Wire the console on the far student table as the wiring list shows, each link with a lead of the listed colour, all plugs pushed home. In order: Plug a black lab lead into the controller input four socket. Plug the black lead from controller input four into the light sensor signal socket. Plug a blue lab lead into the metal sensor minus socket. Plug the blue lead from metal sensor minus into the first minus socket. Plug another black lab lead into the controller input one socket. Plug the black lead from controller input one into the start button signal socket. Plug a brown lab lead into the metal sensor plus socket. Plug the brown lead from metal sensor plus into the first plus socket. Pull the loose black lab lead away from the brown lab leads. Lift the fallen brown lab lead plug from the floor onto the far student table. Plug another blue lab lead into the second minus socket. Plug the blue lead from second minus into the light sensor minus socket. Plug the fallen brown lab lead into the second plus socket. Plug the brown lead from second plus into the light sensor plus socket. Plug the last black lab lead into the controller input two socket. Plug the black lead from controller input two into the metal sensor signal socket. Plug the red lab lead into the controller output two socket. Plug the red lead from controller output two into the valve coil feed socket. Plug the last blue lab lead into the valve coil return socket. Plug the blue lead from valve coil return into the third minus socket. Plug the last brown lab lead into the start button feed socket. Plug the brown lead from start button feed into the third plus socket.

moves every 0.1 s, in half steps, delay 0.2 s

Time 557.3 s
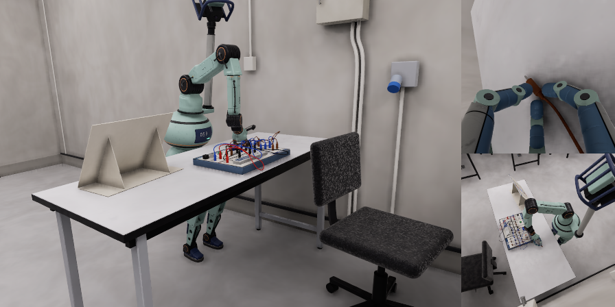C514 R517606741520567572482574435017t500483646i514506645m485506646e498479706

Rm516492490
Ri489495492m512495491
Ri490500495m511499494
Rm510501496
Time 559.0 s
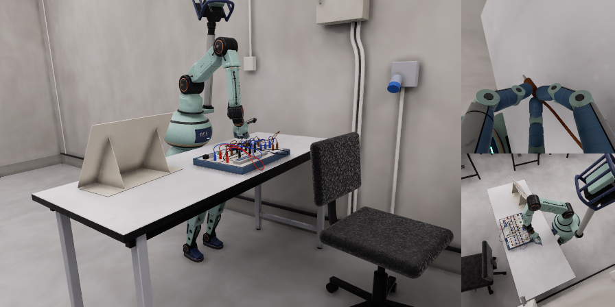C514 R518593739516568572480573435007t500483646i508501642m491502643e494467711

R533414425477498535500
R541446404471504539500
R548472392466508543500
R551490387460512547500
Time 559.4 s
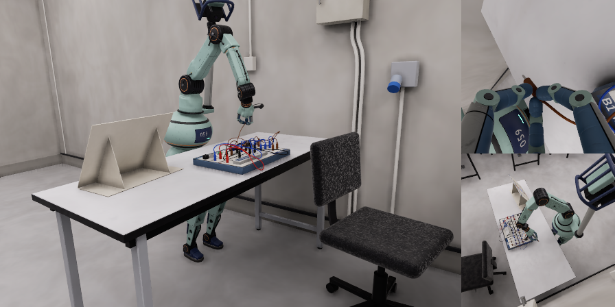C514 R522571728498577563466559427007t500483646i508501642m491502643e488451723

R550498388456516545500
R547502394454520541500
R544504399451522537500
R541504404447524533500
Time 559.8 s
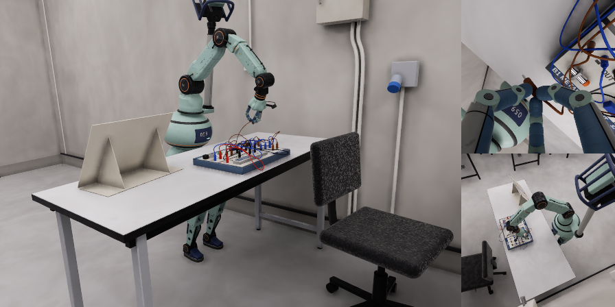C514 R531567703475587542445523420007t500483646i508501642m491502643e495458722

R540504410444526529500
R538504414444528525500
R537510418444528520500
R535520421443528518500
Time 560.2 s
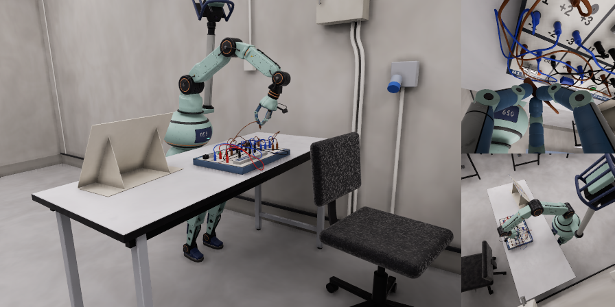C514 R539567682457589515430478432007t500483646i508501642m491502643e505471719

R531532428445528514500
R523556449458520512500
R514576469473512508500
R506574485486504504500
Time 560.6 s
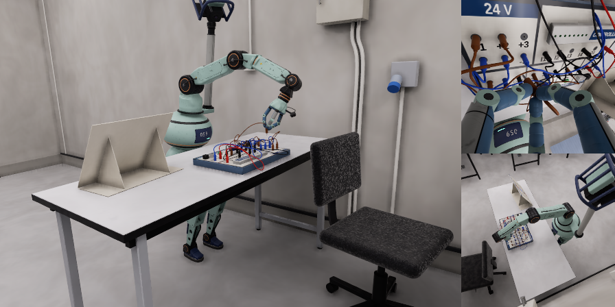C514 R545570664446584491423447464007t500483646i508501642m491502643e513489717

R501560494
R500534500498500499500
hold
R500504500
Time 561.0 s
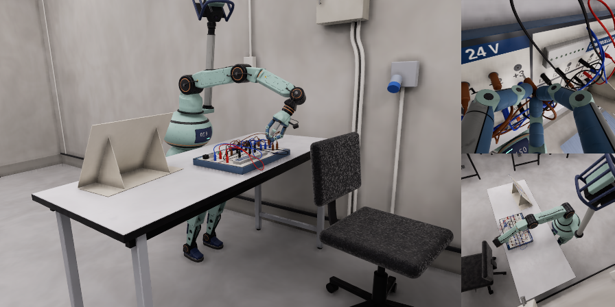C514 R547584660442580485424440475007t500483646i508501642m491502643e516505716

R500502500
hold
hold
R503506499499498506500
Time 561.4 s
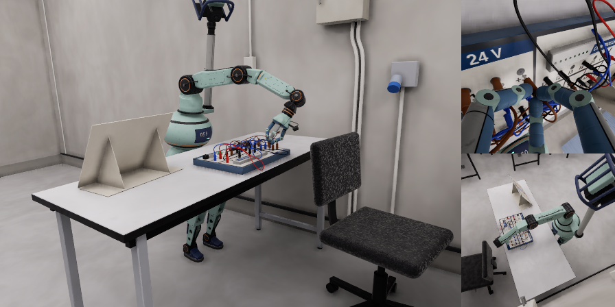C514 R547585660442580484424440475007t500483646i508501642m491502643e516506716

R504512502498500512500
R503514504
R500508500500500504500
R500506500
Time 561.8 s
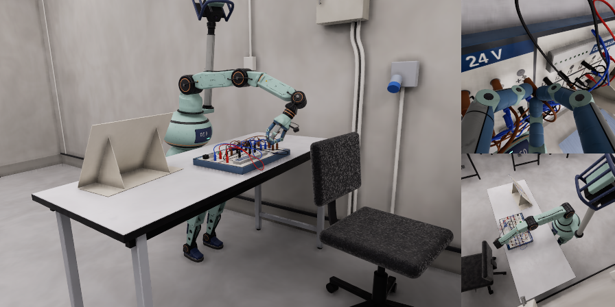C514 R547587660439577484427437476007t500483646i508501642m491502643e517512716

R500508500
R500506500
R500506500
hold
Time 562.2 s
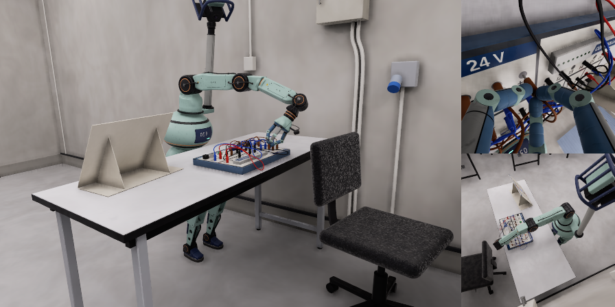C514 R548588660437576484428435476007t500483646i508501642m491502643e518516716

hold
hold
R500504500
R500508500
R500512500
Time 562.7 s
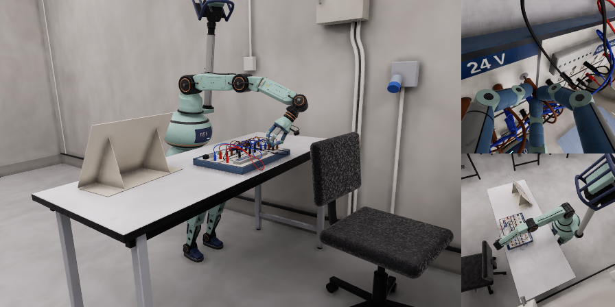C514 R548589660437576484428435476007t500483646i508501642m491502643e518517716

R502514501
R502518501
R502518501
R500518500
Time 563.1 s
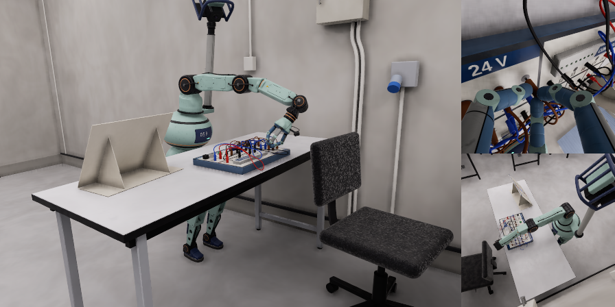C514 R548591660437576484428435476007t500483646i508503643m491503643e518519717

R500520500
R500522500
R500524500i490494494
hold
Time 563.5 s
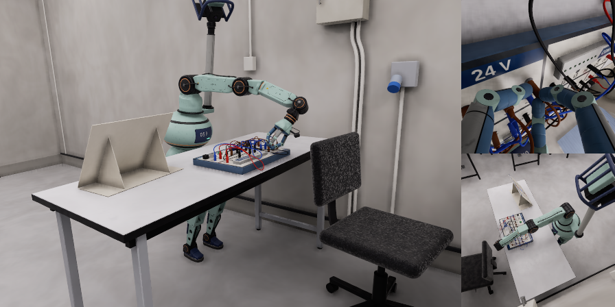C514 R548592660437576484428435476009t500483646i508506643m491506644e518522717

Ri490494495
R498516499
hold
R498514499t500494500i511504503m491504502
R498504499t500487500i523510504m479510503
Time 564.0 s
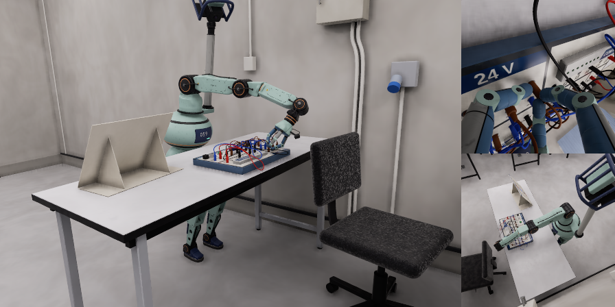C514 R548593660437576483428435476010t500483646i508507643m491507644e518524717

R498494499i527511504m476511503
R498484499i518508502m484508502
R500486500i503502500m497502500
R500490500i496499500m503499500
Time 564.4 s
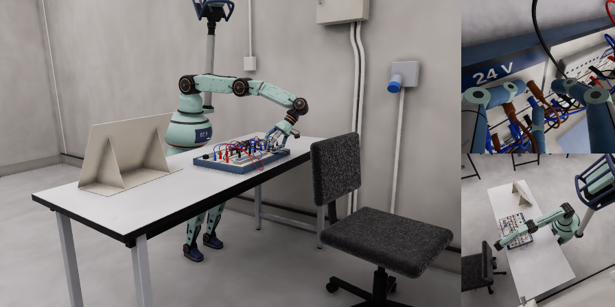C514 R548593660437576484428435476046t500471646i528516647m472516647e518522717

R500492500m504498500
R502488501
R504482502
R505472503
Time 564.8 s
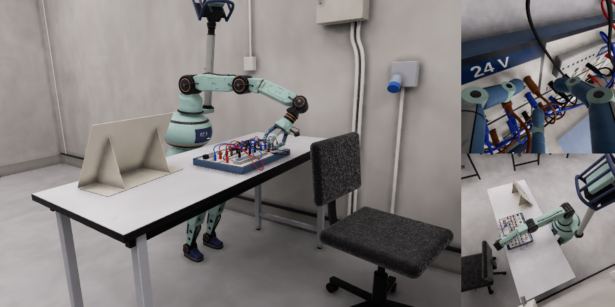C514 R548590660437576484428435476046t500470646i527516647m473516647e518519717

R506466501
R508456502
R509446505
R508430515508492502500
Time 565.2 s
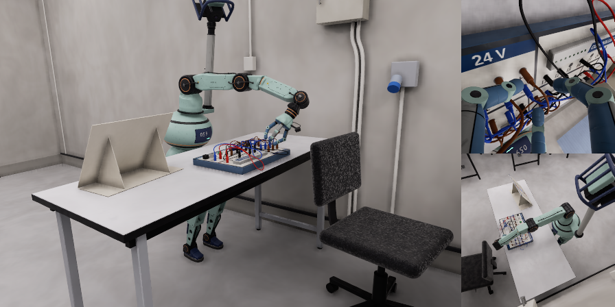C514 R549584661437576484428435476045t500470646i527516647m473515647e518516717

R504422531518482505500
R502440553528472510500
R503468572538464513500
R507486581542460515500
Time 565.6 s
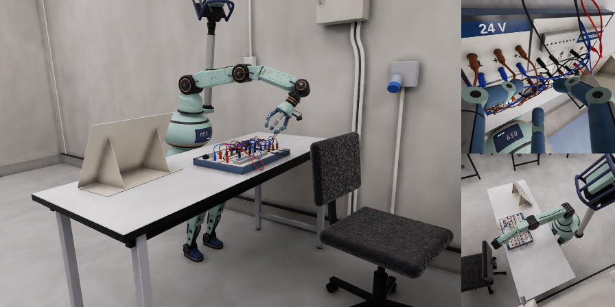C514 R551569665437576484432436463045t500470646i527516647m473515647e518503719

R506492582543460513500
R505494584543460513500
R505496584543460513500
R507498585544458512500
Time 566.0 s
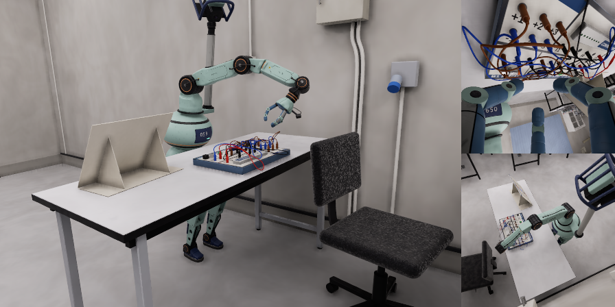C514 R552566683434574488455448427045t500470646i527516647m473515647e520492726

R507496585544458512500
R505496586542458511500
R506496587543460509500
R506496587543460509500
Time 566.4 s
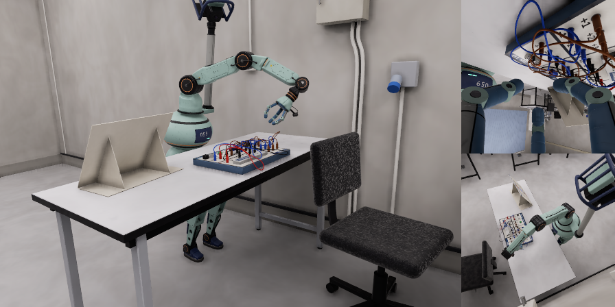C514 R553565700431572489483469407045t500470646i527516647m473515647e522486735

R506496587543458509500
R506496587541458508500
R506496587541458508500
R506494587543456509500
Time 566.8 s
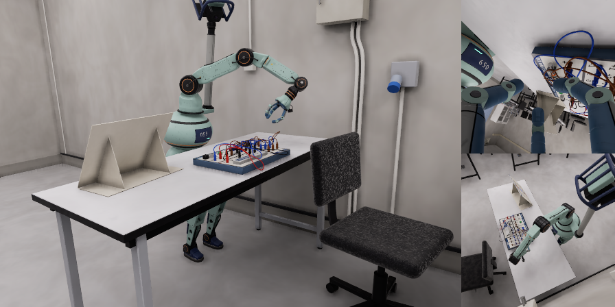C514 R555564721430571488520504402045t500470646i527516647m473515647e523481744

R505494589541456508500
R505496589541458508500
R505496589541458508500
R507496590542456506500
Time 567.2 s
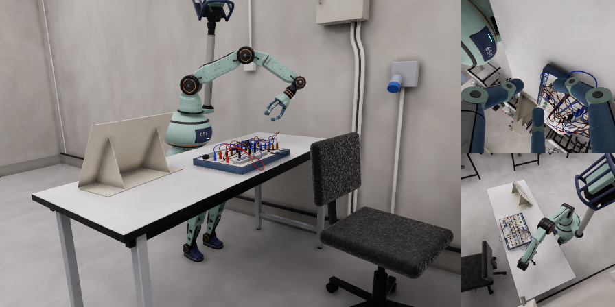C514 R556563740430571486550533420045t500470646i527516647m473515647e524478754

R507496590540456505500
R504496590540456505500
R504496590540456505500
R507494590540456505500
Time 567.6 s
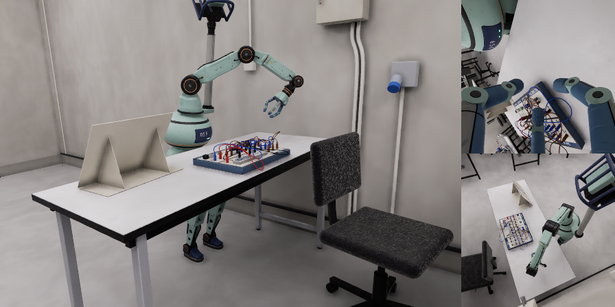C514 R558562760432572484569556455045t500470646i527516647m473515647e524476764

R507496590540454505500
R505496589539456503500
R504496579535460503500
R503496549521476502500
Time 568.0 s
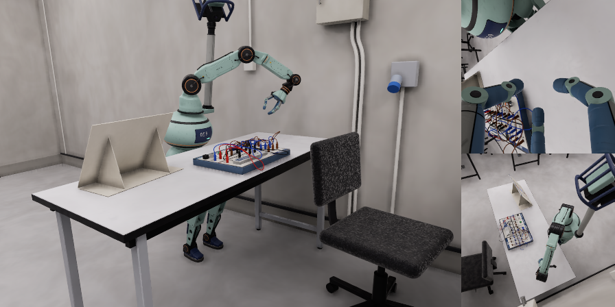C514 R559561777435574483576565493045t500470646i527516647m473515647e524476775

R502500517509492500500
hold
R499500497
hold
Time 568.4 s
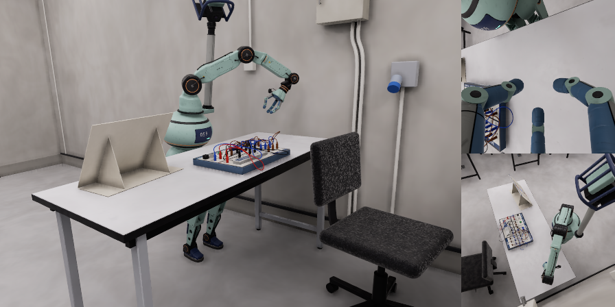C514 R560561788438576483574565520045t500470646i527516647m473515647e523476781

R500500500
hold
hold
hold
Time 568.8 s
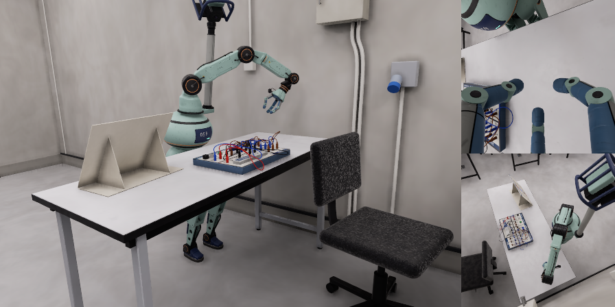C514 R560561788438576484574565519045t500470646i527516647m473515647e523475780

hold
hold
hold
hold
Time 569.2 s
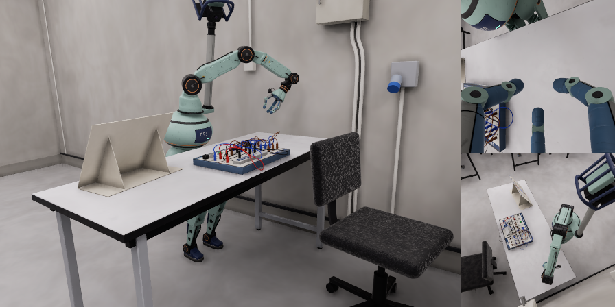C514 R560561788438576484574565519045t500470646i527516647m473515647e523475780

done
